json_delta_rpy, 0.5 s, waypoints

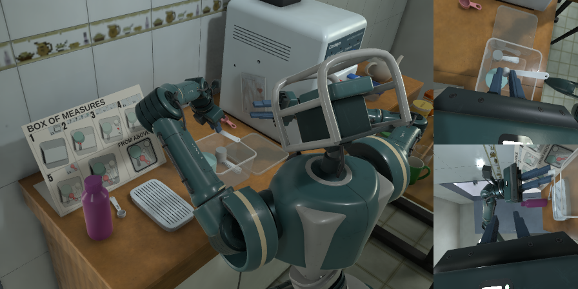R 429 -102 306, 31 95 6, 17 1 -99, 32. L 529 -26 202, 12 -47 -87, -98 -21 -1, 16. Base. Camera -406 597 956, 67 -45 -59, -52 -85 6

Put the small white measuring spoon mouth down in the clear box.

{"right": {"position": {"x": -0.1, "y": -0.1, "z": 0.1}, "rotation": {"roll": 0.0, "pitch": 0.0, "yaw": 0.1}}, "left": {"position": {"x": 3.8, "y": -30.1, "z": -70.2}, "rotation": {"roll": 29.4, "pitch": 6.2, "yaw": 9.8}, "grip": 0.08}, "base": {"forward": 0.1, "left": -0.2, "turn_left": 0.0}}
